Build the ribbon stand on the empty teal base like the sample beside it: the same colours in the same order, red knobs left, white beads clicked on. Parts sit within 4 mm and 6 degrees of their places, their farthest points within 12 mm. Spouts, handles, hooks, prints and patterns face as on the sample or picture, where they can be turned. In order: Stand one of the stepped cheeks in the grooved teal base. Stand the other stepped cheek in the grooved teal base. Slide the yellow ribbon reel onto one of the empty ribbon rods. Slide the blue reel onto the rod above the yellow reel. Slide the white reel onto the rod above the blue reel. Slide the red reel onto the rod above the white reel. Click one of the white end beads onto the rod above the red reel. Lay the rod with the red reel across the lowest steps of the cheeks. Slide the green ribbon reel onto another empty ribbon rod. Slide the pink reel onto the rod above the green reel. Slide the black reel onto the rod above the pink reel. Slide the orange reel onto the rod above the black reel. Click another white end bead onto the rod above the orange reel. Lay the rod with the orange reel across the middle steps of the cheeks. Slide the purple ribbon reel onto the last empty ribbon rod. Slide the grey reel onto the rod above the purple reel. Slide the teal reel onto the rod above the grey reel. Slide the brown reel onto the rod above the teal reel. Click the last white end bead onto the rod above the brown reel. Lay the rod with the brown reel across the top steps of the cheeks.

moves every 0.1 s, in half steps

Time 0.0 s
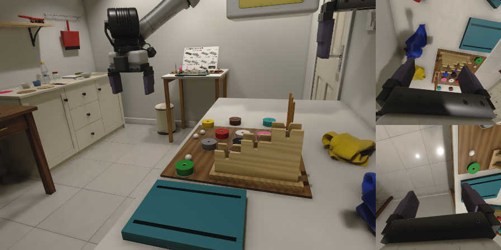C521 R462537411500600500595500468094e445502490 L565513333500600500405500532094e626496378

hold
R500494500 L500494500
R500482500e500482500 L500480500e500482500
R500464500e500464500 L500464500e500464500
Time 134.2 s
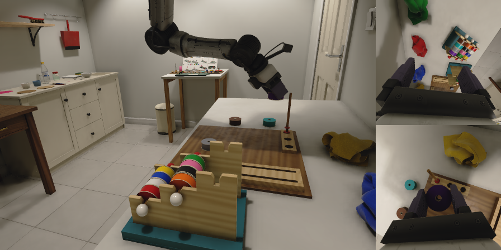C521 R577548437563577511517500402051e481499477 L538495249500600500405500532094e599478295

R530476525
R512490511500498500500
R504496505
hold
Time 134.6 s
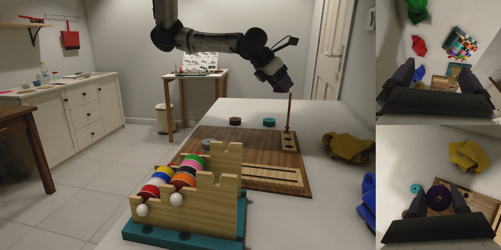C521 R581545440563577513520500402051e484498479 L538495249500600500405500532094e599478295

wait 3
R500500500
hold
hold
R516500504
R535500507
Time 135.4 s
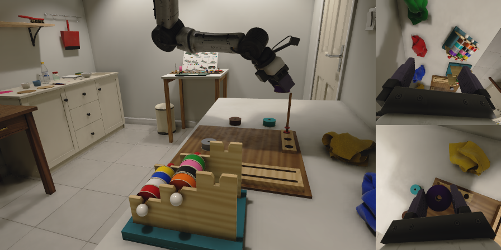C521 R582545440563577513520500402051e485498479 L538495249500600500405500532094e599478295

R546504508
R541508508
R524514506
R510522503
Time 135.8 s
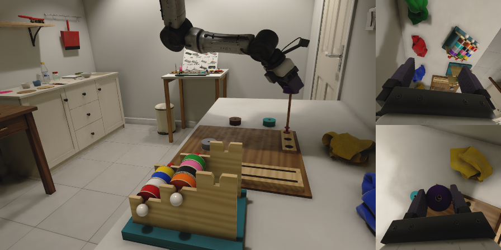C521 R590547442563577513520500402051e493498479 L538495249500600500405500532094e599478295

R500544500e496518482
R498562499e493526474
R498578499e495528470
R500586500e500528469
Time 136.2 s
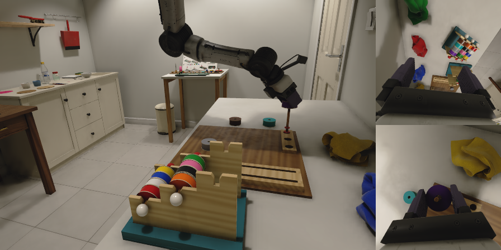C521 R590562442563577513520500402051e492502475 L538495249500600500405500532094e599479295

R500586500e504528466
R498582499
R498562499
R498538499500500500514
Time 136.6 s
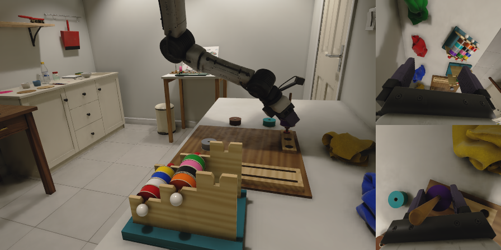C521 R590577442563577513520500402051e493508468 L538495249500600500405500532094e599479295

R500516500
hold
hold
hold
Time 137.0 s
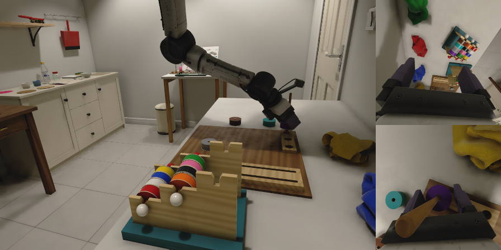C521 R590578442563576513520500402065e494508467 L538495249500600500405500532094e599479295

hold
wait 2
R489486499
R475472496
R451462490
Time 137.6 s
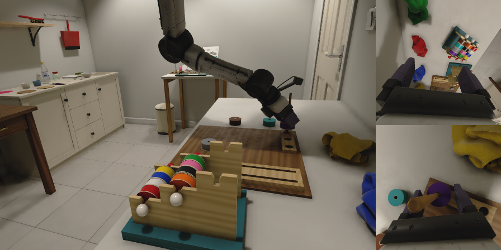C521 R589576442563577513520500402065e491507469 L538495249500600500405500532094e599479295

R431460485e431488507
R412474479e413490493
R398494474
R393508472
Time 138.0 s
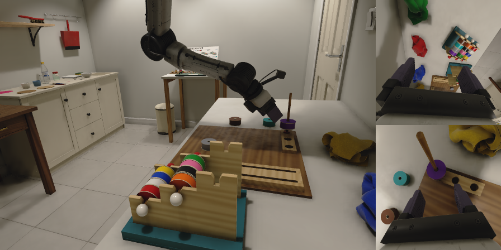C521 R570570437563577513520500402065e474505468 L538495249500600500405500532094e599478295

R393514472
R395514473
R395514473e408480464
R394516474e408476459
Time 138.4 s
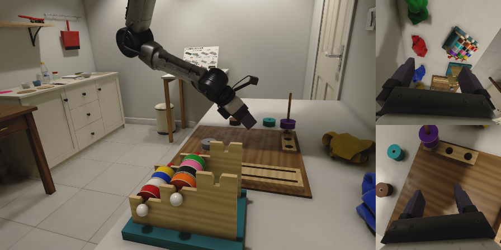C521 R547573432563577513520500402065e454501462 L538495249500600500405500532094e599479295

R394514474
R397514474
R403514475
R424510481
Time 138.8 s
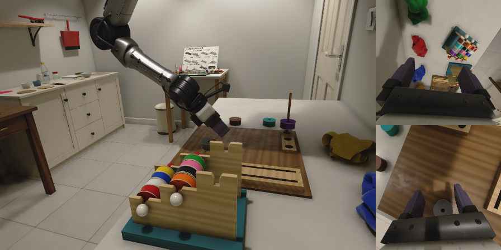C521 R525575426563577513520500402065e437494454 L538495249500600500405500532094e599479295

R452506489
R479504496
hold
R500500500
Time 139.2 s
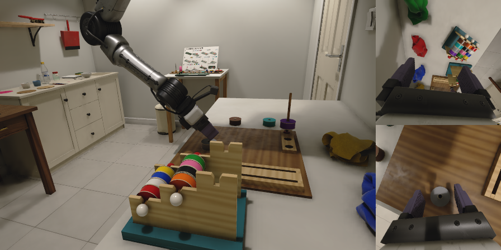C521 R518576424563576513520500402065e433491451 L538495249500600500405500532094e599479295

hold
hold
R499510502
R499522502499498502500
R500536500
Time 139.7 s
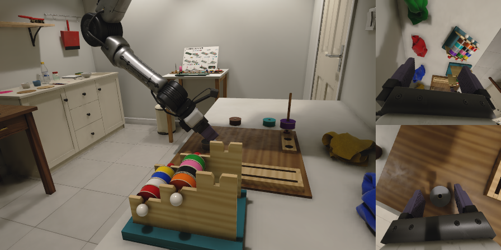C521 R518579424562577513521500402065e434492451 L538495249500600500405500532094e599479295

R500544500500500500492
R498538499
R498526499
R500514500
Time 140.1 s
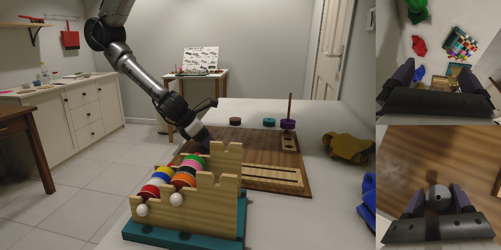C521 R518587424563577513520500402057e436496449 L538495249500600500405500532094e599479295

hold
hold
R500498500500500500491
hold
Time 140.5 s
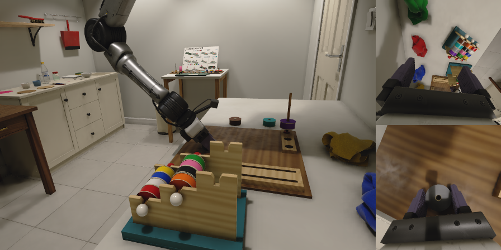C521 R518587424563577513520500402051e437496449 L538495249500600500405500532094e599479295

R500500500
hold
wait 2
R500486500
R502472501
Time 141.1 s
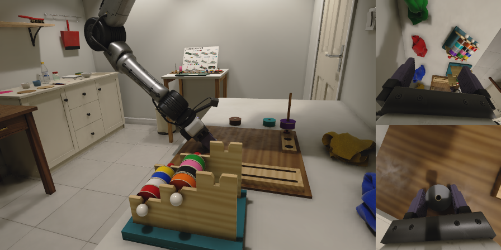C521 R518586424563577513520500402051e436496449 L538495249500600500405500532094e599479295

R515460506
R536456509
R561452516e522502527
R579450521
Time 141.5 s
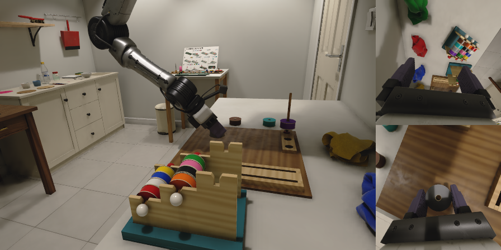C521 R527575427563577513520500402051e438494454 L538495249500600500405500532094e599479295

R586450522
R587452523
R587452523
R587450523
